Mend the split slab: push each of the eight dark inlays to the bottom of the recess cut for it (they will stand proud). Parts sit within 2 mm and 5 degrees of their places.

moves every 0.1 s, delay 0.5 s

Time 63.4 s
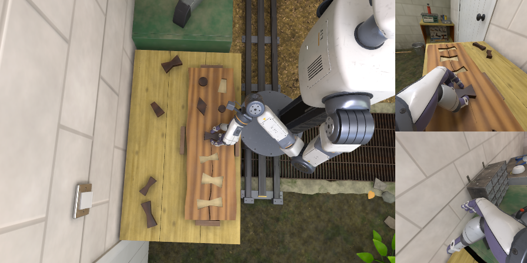C581 R495674406417545467463499593096t515488623i521606624m504606625r487607622l472604602e561708457 L519765290435576505506498600013t517473624i517435624m507455564r490458557l478459551e612761267

L500507501l500500501e502499496
L501510499r500501501e504499493
L502512499r500501501
L502515500
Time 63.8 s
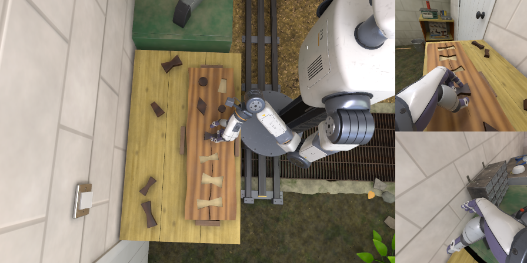C581 R495674406417545467463500593096t515488623i521606624m504606625r487607622l472604602e561708457 L518760294436576509506493600017t515476624i515430625m507457573r490459564l479461558e608762272

L502517501i498496501
L502520501i497495502
L502521501i496494502
Li495493502
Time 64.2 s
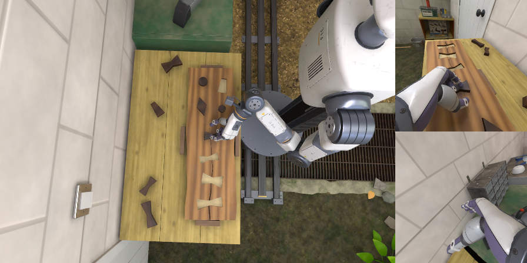C581 R496674406417545467463500593096t515488623i521606624m504606625r487607622l472604602e562707457 L518761296436576510505492600017t515476624i516431625m507457574r490459565l479461559e609762272

Li494492502
Li493490502
Li493490502
L500516502502501496500t500506500i493482502
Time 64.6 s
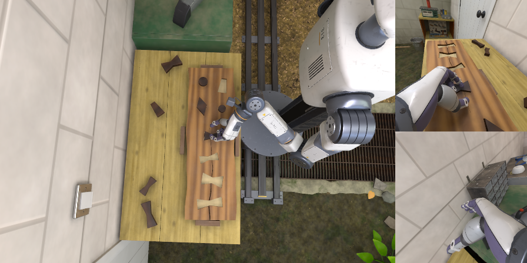C581 R496673406417545467463499593096t515488623i521606624m504606625r487607622l472604602e562708457 L519764295434574509505493600015t515476624i518434624m507457574r490460566l479461560e611762271

L497502502501502498500t500510500i492475501
L491487503501504499500i491473500e486501501
L477483506500508500500i490474499e475500499
L464487512500514500500i498494499e468498497
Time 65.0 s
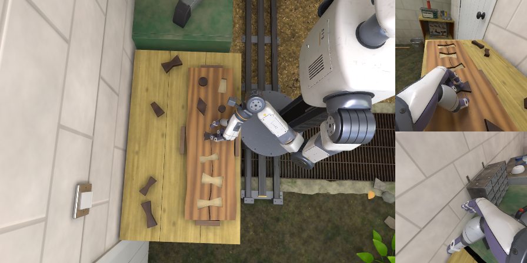C581 R496674406417545467463500593096t515488623i521606624m504606625r487607622l472604602e562708457 L519764295433574508505494600015t515476624i518435624m507457574r490460566l479461560e612762270

L459497517499518499500t500501500i502509500e468496495
L458501518499519499500i503513500e470495493
L457503518499519499500i503509500e470494492
L456504518499519500500e470492492
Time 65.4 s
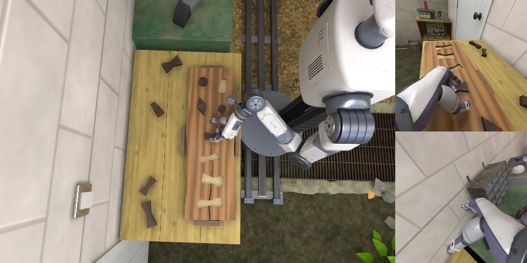C581 R496674406417545467463500593096t515488623i521606624m504606625r487607622l472604602e562708457 L516760296434574511510494599036t515485625i512411626m507457574r490460566l479461560e609762270

L457504518498519500500e469491492
L457504518498519500500e469490493
L457503518499519500500e468489494
L457504518499519500500e468487494
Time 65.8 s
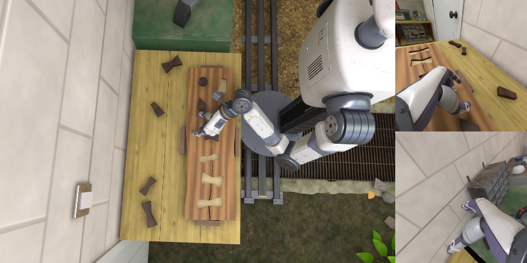C581 R496674406417545467463500593096t515488623i521606624m504606625r487607622l472604602e561708457 L502759302438575523530495595035t515486624i513416625m507457574r490460566l479461560e596761269

L456505518498519501500e467485495
L459506517498518501500
L465509515499516500500
L473512512499512500500
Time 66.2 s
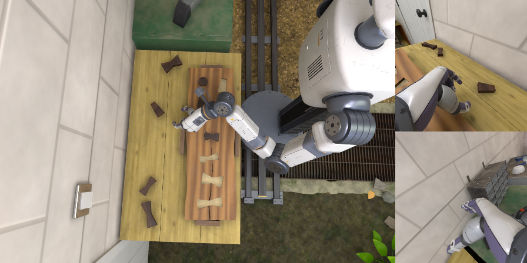C581 R495674406417545468463499593096t515488623i521606624m504606625r487607622l472604602e561708457 L483761311448576538557497582033t515486625i515420625m507457574r490460566l479461560e583757266

L484514507499507501500
L494513503
L499508501
hold
